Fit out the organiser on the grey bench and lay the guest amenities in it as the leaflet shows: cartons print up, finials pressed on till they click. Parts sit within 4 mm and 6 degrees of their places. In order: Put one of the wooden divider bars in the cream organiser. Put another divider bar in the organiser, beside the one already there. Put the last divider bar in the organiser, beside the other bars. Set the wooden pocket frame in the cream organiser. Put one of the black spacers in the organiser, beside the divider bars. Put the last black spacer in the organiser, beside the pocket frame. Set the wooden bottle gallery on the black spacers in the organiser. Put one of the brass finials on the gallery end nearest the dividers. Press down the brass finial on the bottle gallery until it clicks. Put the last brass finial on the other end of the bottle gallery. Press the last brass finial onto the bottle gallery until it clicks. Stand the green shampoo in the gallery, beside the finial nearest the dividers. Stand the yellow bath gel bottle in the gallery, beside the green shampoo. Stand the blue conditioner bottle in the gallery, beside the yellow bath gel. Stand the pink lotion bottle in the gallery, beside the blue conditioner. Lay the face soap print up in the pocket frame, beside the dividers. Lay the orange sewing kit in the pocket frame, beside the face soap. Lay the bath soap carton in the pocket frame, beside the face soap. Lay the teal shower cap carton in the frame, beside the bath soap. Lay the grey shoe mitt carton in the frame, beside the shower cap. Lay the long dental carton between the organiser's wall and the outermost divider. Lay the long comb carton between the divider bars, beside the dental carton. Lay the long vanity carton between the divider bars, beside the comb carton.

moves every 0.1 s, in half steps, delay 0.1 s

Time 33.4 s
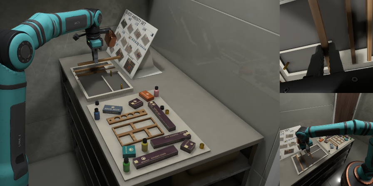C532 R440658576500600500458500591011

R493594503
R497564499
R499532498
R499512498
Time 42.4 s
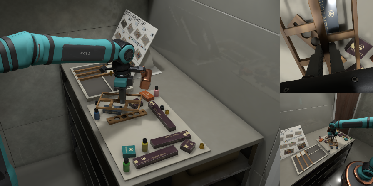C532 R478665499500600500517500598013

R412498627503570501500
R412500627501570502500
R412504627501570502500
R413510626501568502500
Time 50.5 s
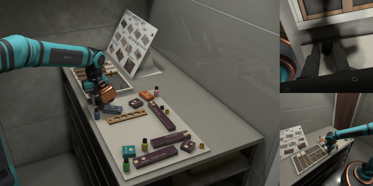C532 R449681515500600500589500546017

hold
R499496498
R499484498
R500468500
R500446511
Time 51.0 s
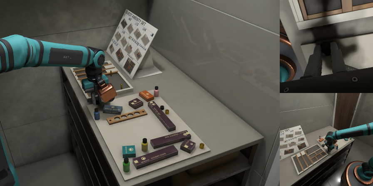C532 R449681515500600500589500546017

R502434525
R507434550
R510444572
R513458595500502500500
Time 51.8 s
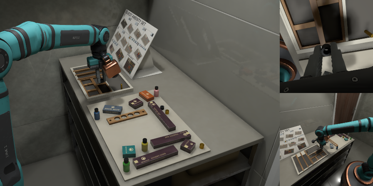C532 R453664541500600500589500545017

R517498617503504501500
R517502617
R519504616
R517510613500502500500
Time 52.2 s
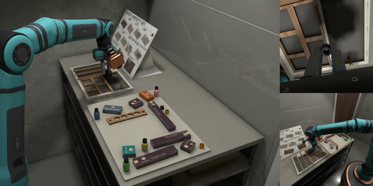C532 R456664563500600500590500543017

R515516603
R510522577502502499500
R508522547
R502512519
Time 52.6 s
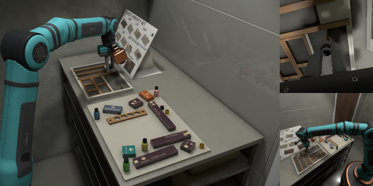C532 R459668581500600499591500542017

hold
hold
R499498498
R499498498
hold
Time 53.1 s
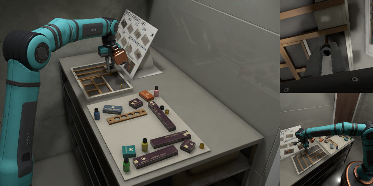C532 R459669582500600500591500542017

R499502498
R499506498
R499510498
R498508496
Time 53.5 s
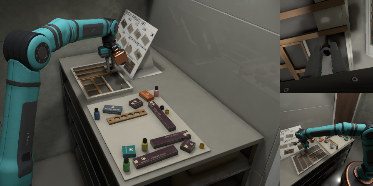C532 R459670583500600500591500542017

R498508496
R499508498
R499514498
R499518498
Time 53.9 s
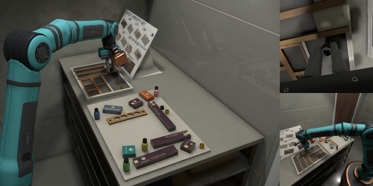C532 R459672582500600500591500542017

R499522498
R499522498
R499522498
R499522498
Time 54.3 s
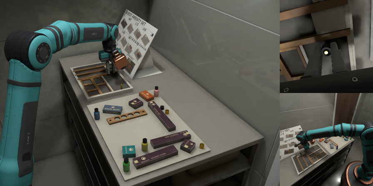C532 R460677582500600500591500542017

R499516498
hold
hold
hold
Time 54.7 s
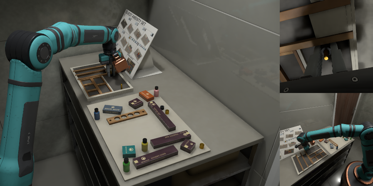C532 R460680582500600500591500542017

R499498498500500500510
R499498498500500500506
hold
hold
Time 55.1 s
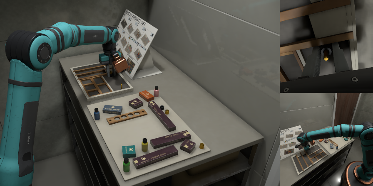C532 R460680583500600500591500542023

R498492496
R497478497
R498460496
R506440489500494500500
R519432474500486500500
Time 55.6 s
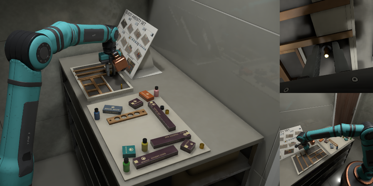C532 R459677582500600500591500542023

R548444441500466500500
R574468410500448500500
R591488390500434500500
R595494384500430500507
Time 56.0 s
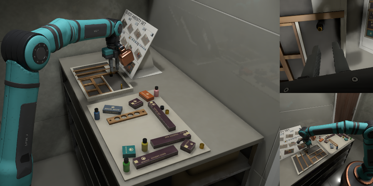C532 R467668574500600500581500558023

R597496383499430498500
R598496380499430498500
R598498380499430498500
R598496380500428500500
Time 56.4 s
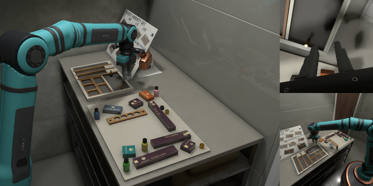C532 R485668553500600500548500588030

R599498382499428498500
R599498382499430498500
R598498380499430498500
R598498380500430500500
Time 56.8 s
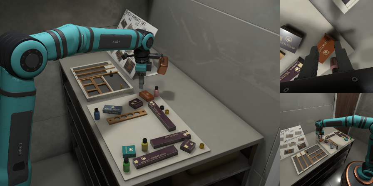C532 R503668531500600500505500600030

R594502386499432498500
R586508397499438498500
R558522428499456498500
R531532460
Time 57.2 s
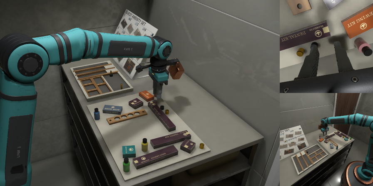C532 R520669511500600500463500593030

R510526487500492500500
hold
R499500498
hold
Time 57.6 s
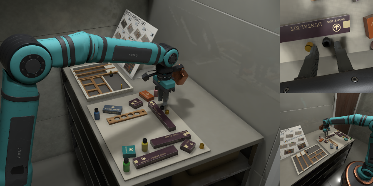C532 R524673506499600500453500588030

hold
R499510498
R499524498
R499534498
R497534499
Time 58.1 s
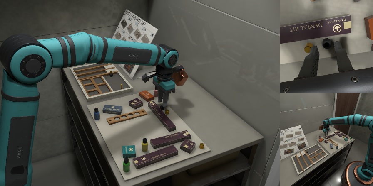C532 R524674506500600500454500589030

R497524499
R499512498
hold
R499498498500500500470
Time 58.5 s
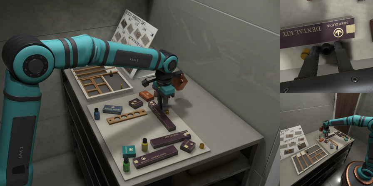C532 R524680506500600500454500589030

hold
hold
hold
R498494496
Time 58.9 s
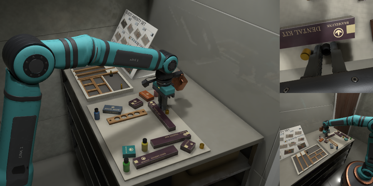C532 R524681506500600500454500589016

R498482496
R497464499
R495442502502498499500
R488426507502490499500
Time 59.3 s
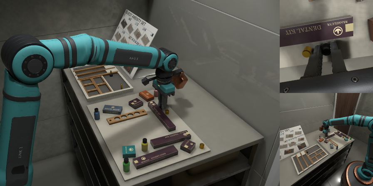C532 R524677506500600500454500589016

R465426524500470500500
R440436548500446500500
R413460571500424500500
R397480583500410500500
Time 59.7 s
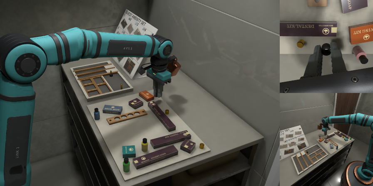C532 R519666511500600500439500579016

R389494591500402500500
R387498591501400502500
R385500592501400502500
R387500591501400502500
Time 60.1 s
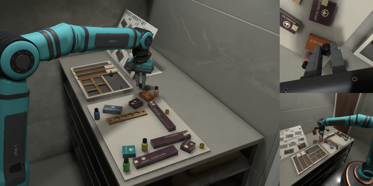C532 R497664529501600499403501524016

R392506587501404502500
R404512580501414502500
R432524554501440502500
R463530530501468502500
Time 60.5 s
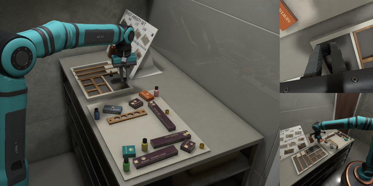C532 R480665543501600499404501472016

R486524508501488502500
hold
hold
hold
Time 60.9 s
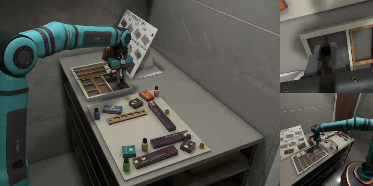C532 R476669547500600500409500458016

R499502498
R499506498
R499510498
R499508498
R499508498
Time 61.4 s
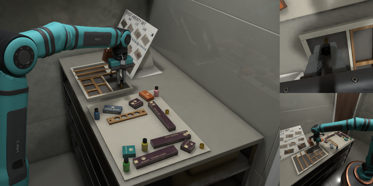C532 R476671547500600500409500458016

R499508498
R499514498
R499518498
R499522498
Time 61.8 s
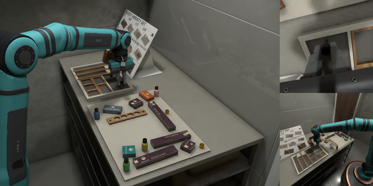C532 R476673547500600500409500458016

R499522498502500499500
R499522498
R498522496
R498516496
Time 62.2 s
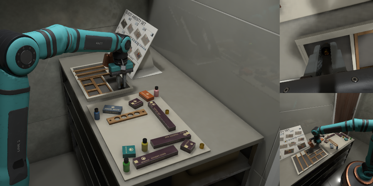C532 R476677547500600500409500458016

R499508498
hold
hold
R499498498500500500510
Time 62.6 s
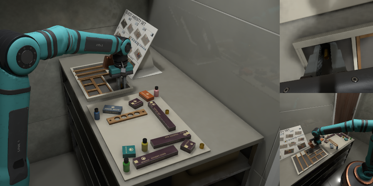C532 R476680547500600500409500458016

R499498498500500500506
hold
hold
R498494496
R498482496
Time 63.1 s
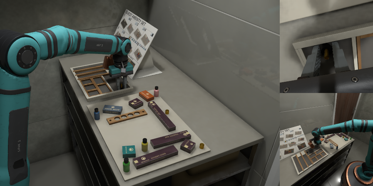C532 R476680547500600500409500458022

R498466496
R499444494500496500500
R502432484500486500500
R509440450500460500500
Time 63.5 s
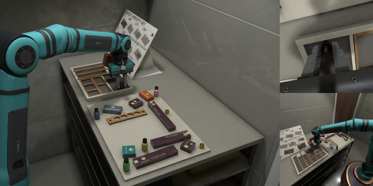C532 R476677547500600500409500458022

R517458414500432500500
R522480386500412500500
R524490376500404500529
R525496373500400500500
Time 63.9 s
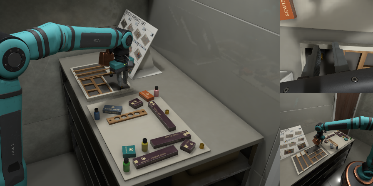C532 R478667534500600500430500428022

R526498370499398498500
R526498370497398499500
R524500371497400499500
R524510380497406499500
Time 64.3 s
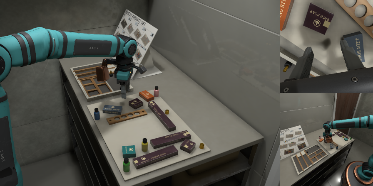C532 R483667511500600501487501401051

R520522393497418499500
R512532429497446499500
R504534465499474498500
R500526491
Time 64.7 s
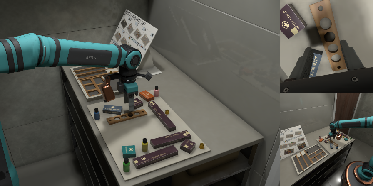C532 R487670492500600501538501408051

hold
R499502498498500501500
hold
hold
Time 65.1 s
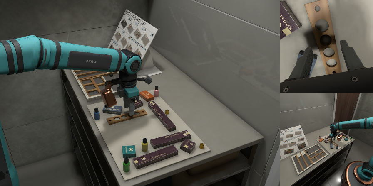C532 R487674491500600500541500409051

R499510498
R499524498
R499534498
R499534498
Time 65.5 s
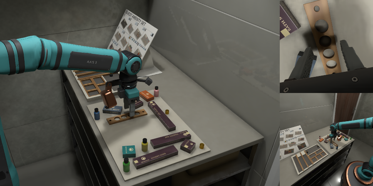C532 R487676491500600500541500409051

R499524498
R497512499
hold
R499500498500500500460
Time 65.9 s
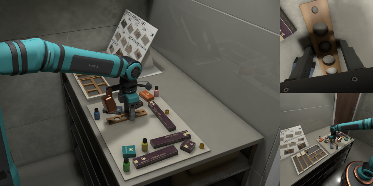C532 R487681491500600500541500409051

R499498498500500500460
R499498498500500500460
R499498498500500500490
R499496498500500500490
R499482498500500500490
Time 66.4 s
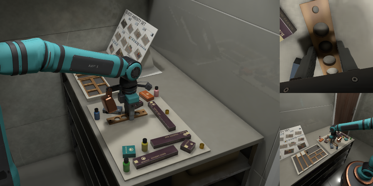C532 R487681491500600500541500409039

R499464498
R497442499
R497430503502504499500
R491426528502518499500
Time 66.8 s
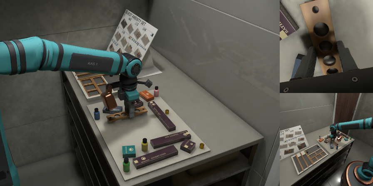C532 R487676491500600499541500409039

R484434557500536500500
R474456595500560500500
R466478622500576500500
R462494637502586499500
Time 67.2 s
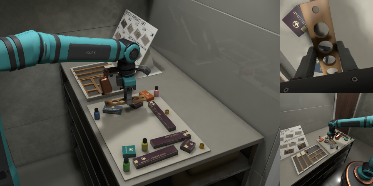C532 R485665500500600499522499402039

R462498641503588501500
R462500641503590501500
R461498640503590501500
R459498640503590501500
